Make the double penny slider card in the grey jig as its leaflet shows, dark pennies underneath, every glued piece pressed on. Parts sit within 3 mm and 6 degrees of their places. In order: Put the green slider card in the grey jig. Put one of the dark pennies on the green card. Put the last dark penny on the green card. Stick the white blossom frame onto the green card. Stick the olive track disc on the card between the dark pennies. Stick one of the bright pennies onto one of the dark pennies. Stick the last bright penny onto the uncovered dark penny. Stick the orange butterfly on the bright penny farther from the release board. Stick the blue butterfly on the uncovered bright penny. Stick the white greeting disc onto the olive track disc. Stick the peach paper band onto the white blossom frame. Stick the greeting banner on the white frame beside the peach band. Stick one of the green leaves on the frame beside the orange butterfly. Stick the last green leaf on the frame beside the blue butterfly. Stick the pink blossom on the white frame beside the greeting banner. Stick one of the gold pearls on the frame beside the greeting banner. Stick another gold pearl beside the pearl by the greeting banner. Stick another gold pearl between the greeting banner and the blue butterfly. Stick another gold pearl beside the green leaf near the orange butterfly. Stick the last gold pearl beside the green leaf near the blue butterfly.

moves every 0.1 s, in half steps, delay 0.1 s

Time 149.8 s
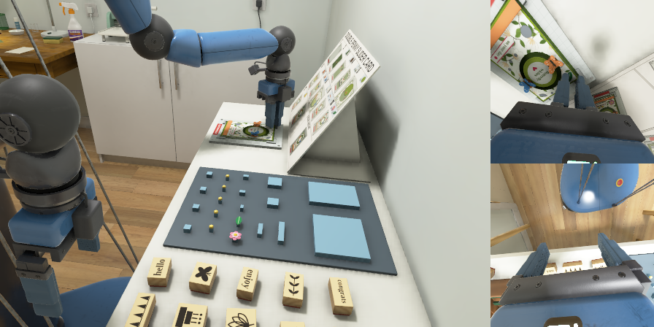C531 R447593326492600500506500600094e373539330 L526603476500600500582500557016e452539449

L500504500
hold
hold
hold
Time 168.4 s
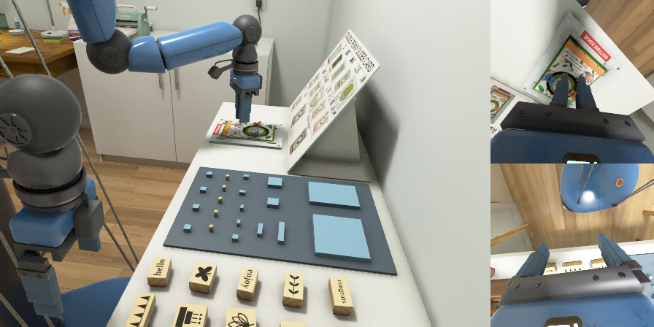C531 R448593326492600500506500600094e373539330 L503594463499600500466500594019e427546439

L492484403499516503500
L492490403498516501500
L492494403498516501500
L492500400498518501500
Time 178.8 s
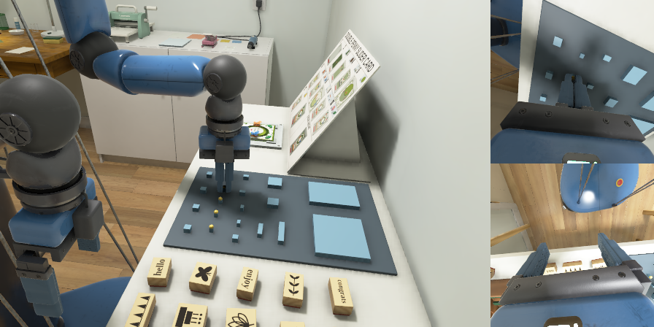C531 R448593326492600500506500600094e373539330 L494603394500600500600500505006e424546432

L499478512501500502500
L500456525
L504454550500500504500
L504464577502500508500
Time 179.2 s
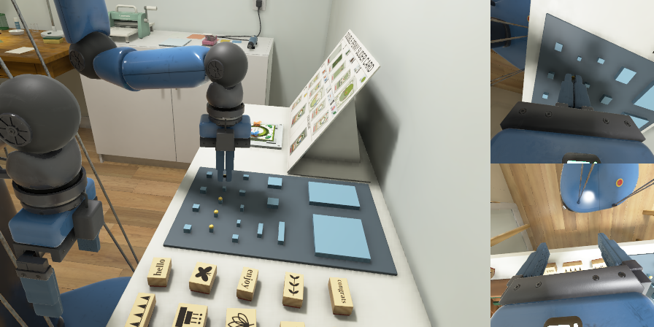C531 R448593326492600501506500600094e373539330 L495596400499600500600501505006e423546433

L505474590504500507500
L506484596503500505500
L508490600500500504500
L509492599
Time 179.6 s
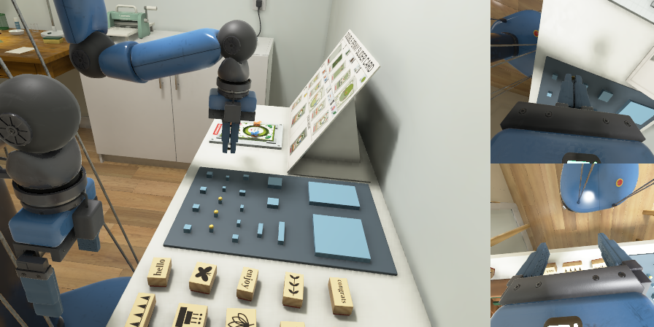C531 R448593326492600501506500600094e373539330 L496591421494600500600506505006e422547435

L511498598500500500500
L512506600499500498500
L512514600500500496500
L511518598501500493500
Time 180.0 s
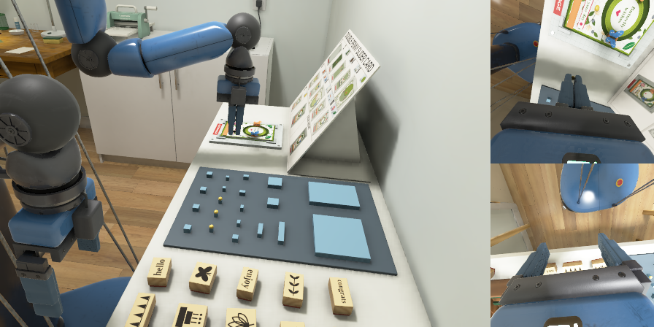C531 R448593326492600501506500600094e373539330 L499592443495600499600505505006e423547436

L508522588501500493500
L509524577503500494500
L507528555504502495500
L503532532
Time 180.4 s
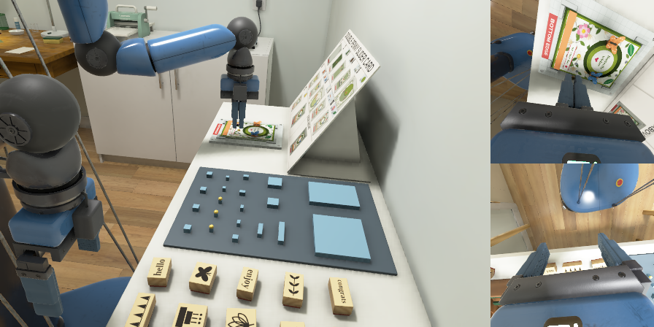C531 R448593326492600500506500600094e373539330 L500598459499600499600501505006e424546438

L503528514501500497500
L502520504
L500514500
L500508500
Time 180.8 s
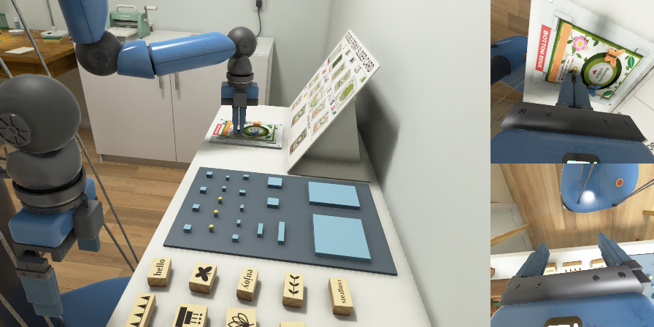C531 R448593326492600500506500600094e373539330 L500603461500600500600500505006e424546438

L500504500
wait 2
L500500500500500500510
L500500500500500500507
hold
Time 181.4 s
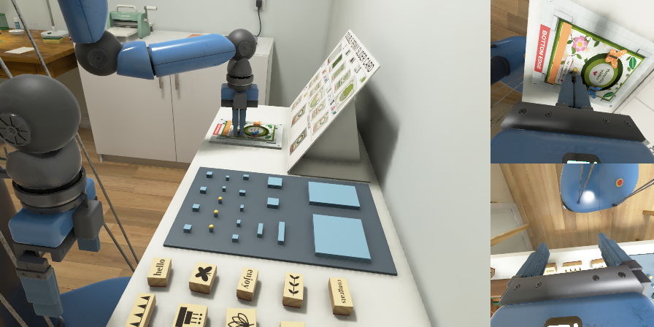C531 R448593326492600500506500600094e373539330 L501603461500600500600500505006e424546438

hold
hold
L500496500
L497492499
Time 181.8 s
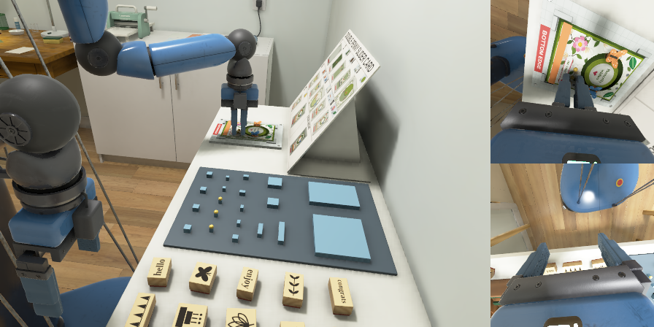C531 R448593326492600500506500600094e373539330 L500603461500600500600500505013e424546438

L488494499
L481498499
L486504499
L493508499
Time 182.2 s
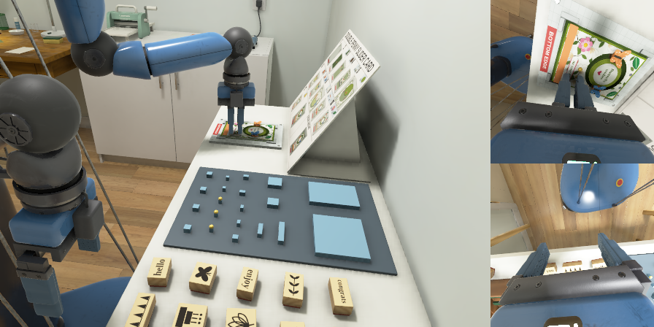C531 R447593326492600500506500600094e373539330 L498602461501600500600499505013e421547437

hold
L500504500
hold
hold
L497482490499500503506
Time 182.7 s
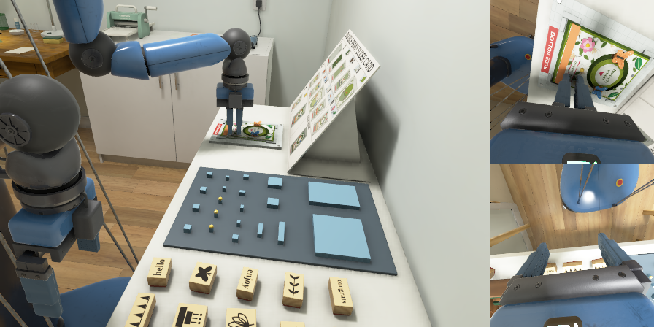C531 R447593326492600501506500600094e373539330 L498603461501600500600499505013e421547437

L497460477
L497456452500500504500
L492464425499500507500
L491474410499500507500
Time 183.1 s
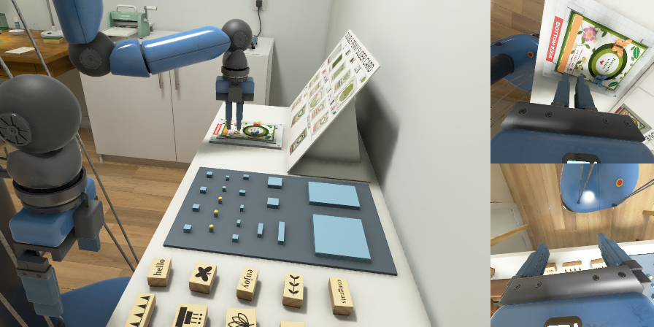C531 R448593326492600500506500600094e373539330 L497595453498600500600502505019e420547437

L490482404
L490488404500500504500
L490492404500500504500
L491494401501500502500
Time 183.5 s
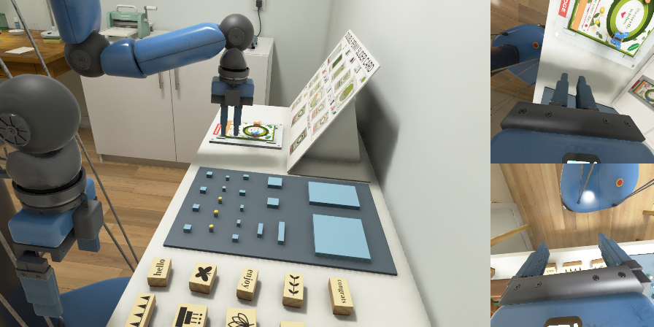C531 R447593326492600500506500600094e373539330 L495591432494600501600506505019e420547436

L491498401
L493504402500500500500
L498510402501500497500
L500512401500500496500
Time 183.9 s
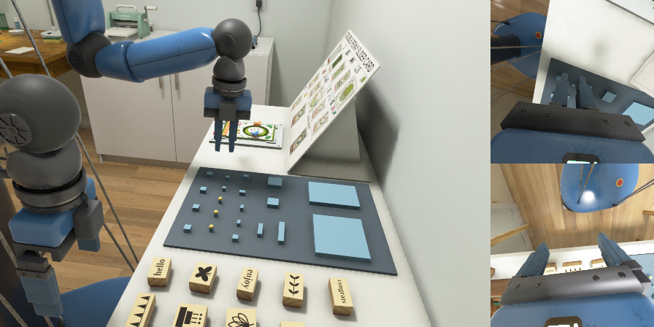C531 R448593326492600500506500600094e373539330 L493592410495600502600505504019e422547434

L500514402497498495500
L501520411494498494500
L500524423495500496500
L501526445496500497500
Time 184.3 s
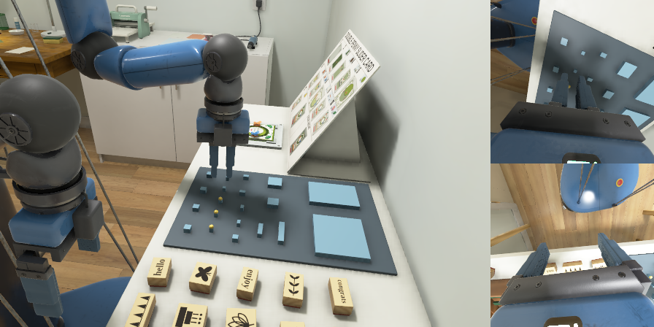C531 R448593326492600500506500600094e373539330 L493596390499600501600501505019e426546430

L502526465496500497500
L501526484
L500520496
L500514500
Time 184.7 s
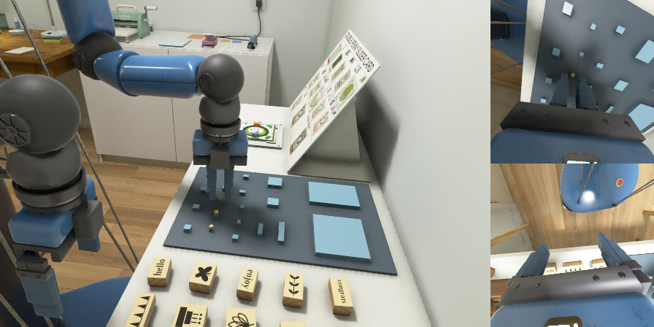C531 R448593326492600500506500600094e373539330 L493601383500600500600500505019e427546428

L500508500
L500504500
hold
hold
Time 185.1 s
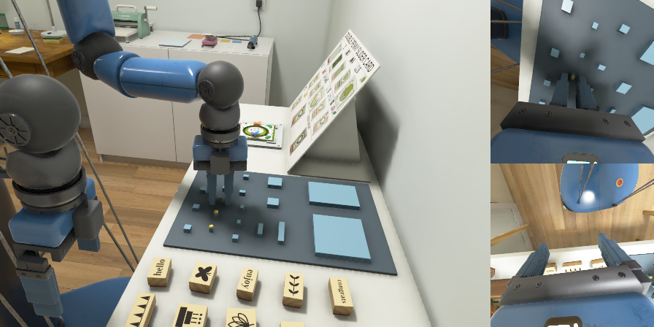C531 R448593326492600500506500600094e373539330 L493603383500600500600500505019e427546428

hold
L500498500500500500481
hold
L500500500
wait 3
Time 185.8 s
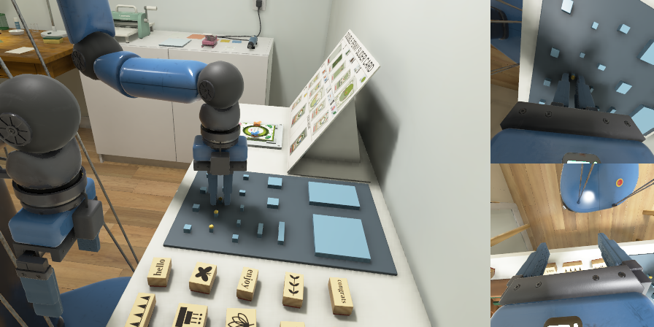C531 R448593326492600500506500600094e373539330 L493603383500600500600500505007e427546428

hold
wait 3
L500474513
L502452529501500502500
L502454555503500505500
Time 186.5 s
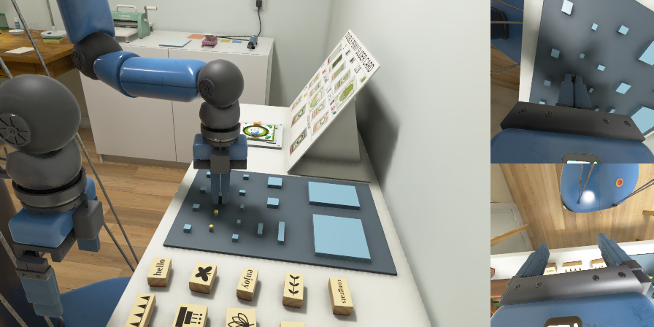C531 R448593326492600501506500600094e373539330 L493599385500600500600500505006e426546429

L502464585504500507500
L503474600503500505500
L506484605503500505500
L509492606
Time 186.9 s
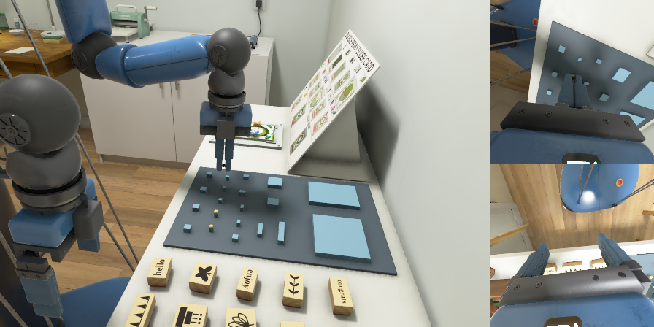C531 R448593326492600501506500600094e373539330 L494592404496600501600504505006e423546433

L511496607499500503500
L513502606
L516508607499500498500
L518514606500502496500
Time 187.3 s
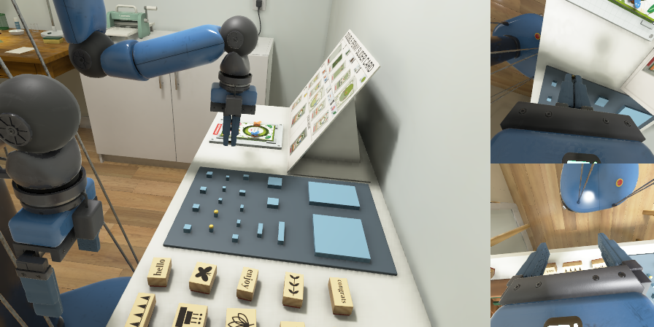C531 R448593326492600501506500600094e373539330 L497591428494600499600506505006e422547436

L519516605502502495500
L517520597502500495500
L516526586501500493500
L513530563502500495500
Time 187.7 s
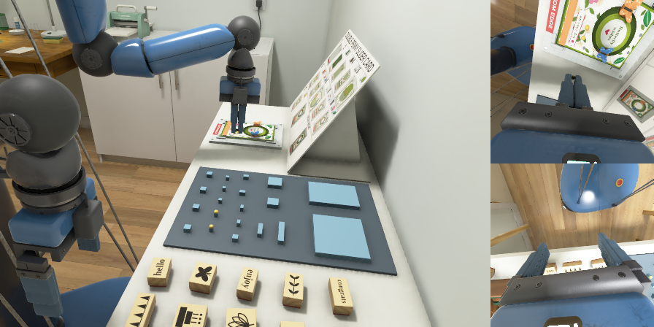C531 R448593326492600501506500600094e373539330 L500595450497600498600503505006e424546437

L509530538503500496500
L505526518
L501520506
L500514500
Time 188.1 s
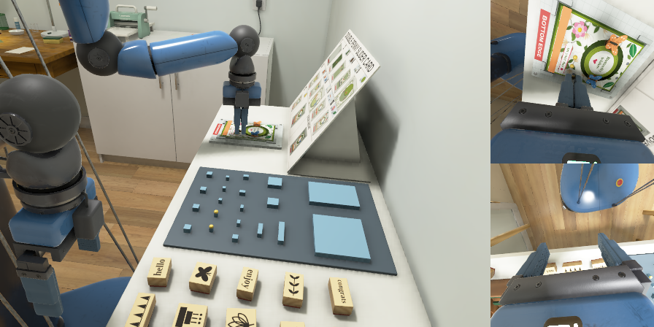C531 R448593326492600500506500600094e373539330 L502601457500600499600500504006e424546438

L500508500
L500504500
hold
hold
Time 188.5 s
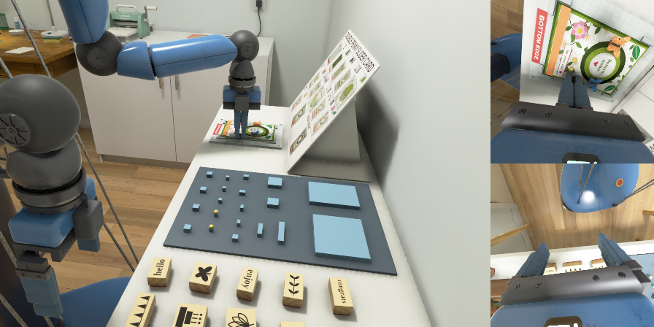C531 R448593326492600500506500600094e373539330 L502603457500600499600500504006e424546438

hold
L500500500500500500510
L500500500500500500507
hold
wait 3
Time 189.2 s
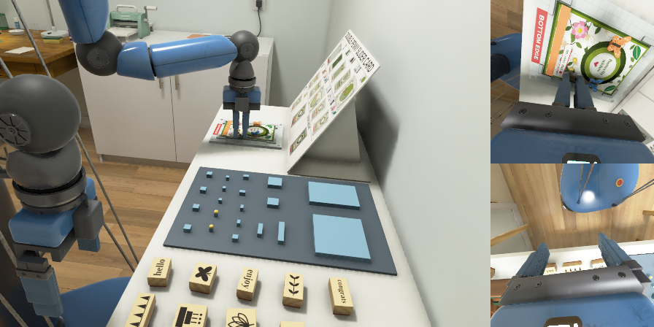C531 R448593326492600500506500600094e373539330 L502603457500600499600500504013e424546438

L500496500
L500492500
L493492499
L484496499
L482502500
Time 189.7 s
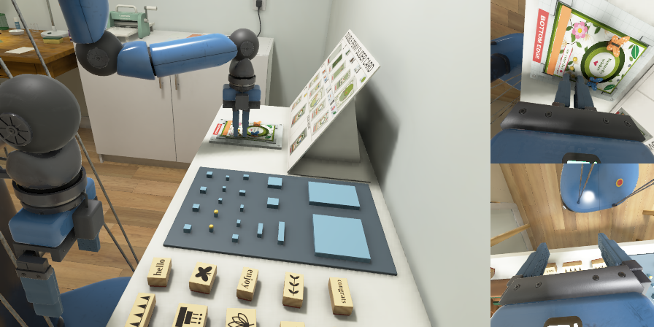C531 R448593326492600500506500600094e373539330 L501602457500600499600500504013e423547438

L490508498
L497506499
L500504500
hold
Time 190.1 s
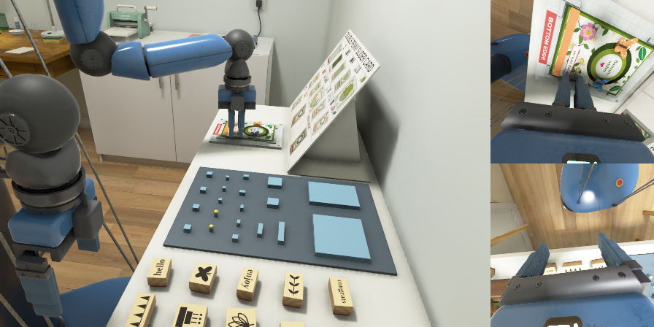C531 R447593326492600500506500600094e373539330 L499603457500600500600500505013e422547437

hold
L499480489501500502506
L497456472499500503500
L494452446497500504500
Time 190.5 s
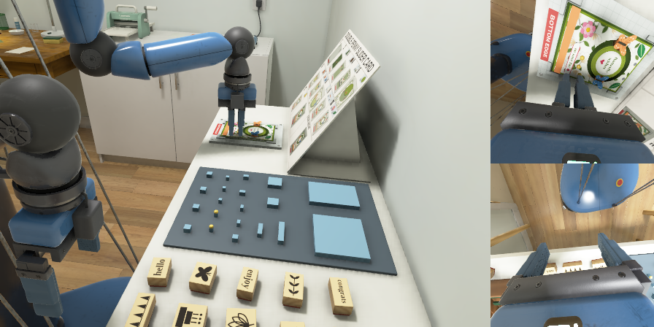C531 R448593326492600500506500600094e373539330 L499598454499600500600501505013e421547437

L491462419498498505500
L490474404501498506500
L489484397501500506500
L489488397500498504500
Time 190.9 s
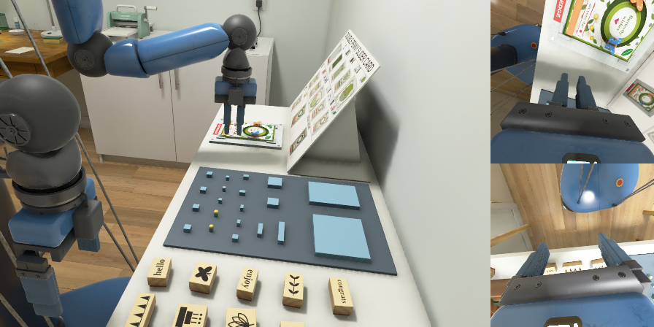C531 R447593326492600500506500600094e373539330 L496592434495600500600505505019e421547436

L490492396502498504500
L490496395
L490500395500498500500
L492506396
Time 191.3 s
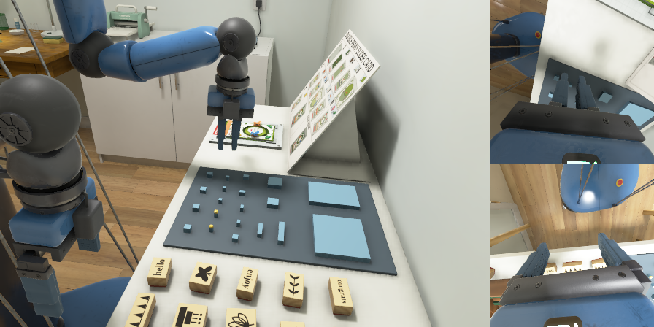C531 R448593326492600500506500600094e373539330 L494591411494600502600506507019e423547434

L494510395501498497500
L494512395500498496500
L494516395497498495500
L494520404494500494500
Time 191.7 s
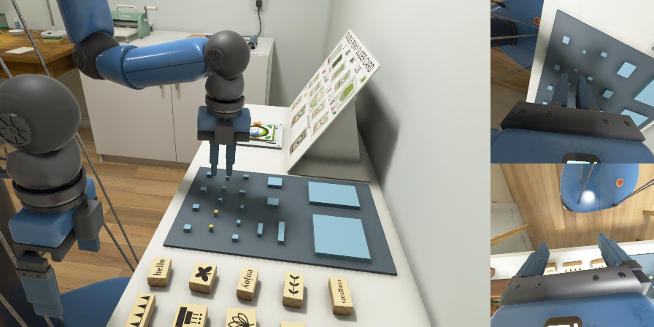C531 R448593326492600500506500600094e373539330 L493593388497600503600503508019e427546429

L494522415495500496500
L497526438496498497500
L500528462
L500526482497500499500
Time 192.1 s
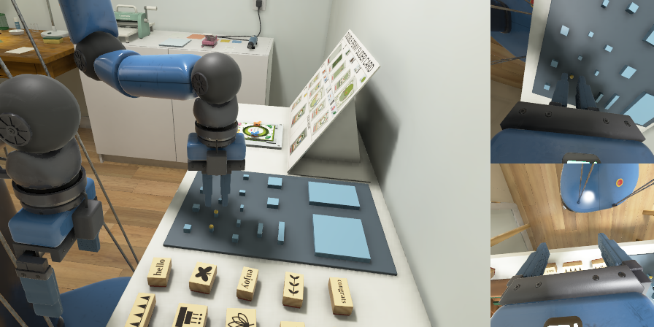C531 R448593326492600500506500600094e373539330 L492599374499600501600501509019e430545424

L500520496
L500514500
L500508500
L500504500
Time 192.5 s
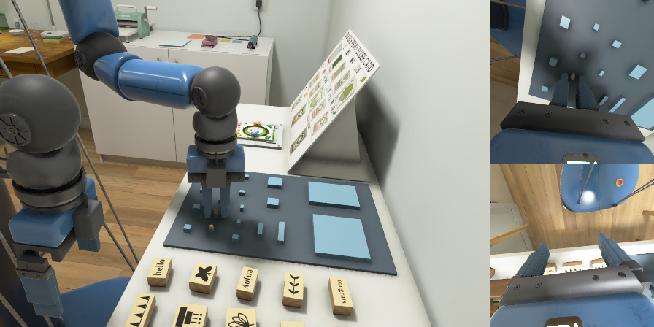C531 R448593326492600500506500600094e373539330 L492602373500600500600500508019e430545424

hold
hold
L500500500500500500481
hold
hold
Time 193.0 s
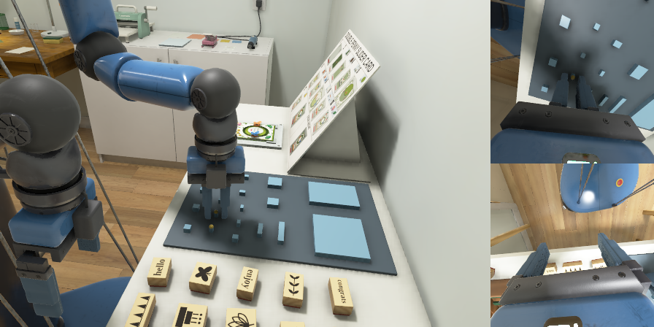C531 R448593326492600500506500600094e373539330 L492603373500600500600500508018e430545424

hold
hold
hold
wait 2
L504476512
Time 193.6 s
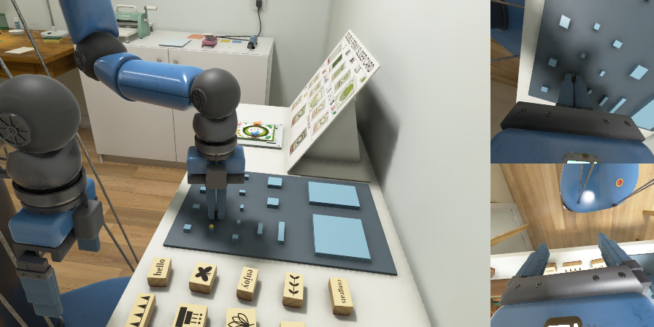C531 R448593326492600500506500600094e373539330 L492603373500600500600500508006e430545424

L510452528
L521450557501500502500
L530462582505500504500
L534474595503500505500
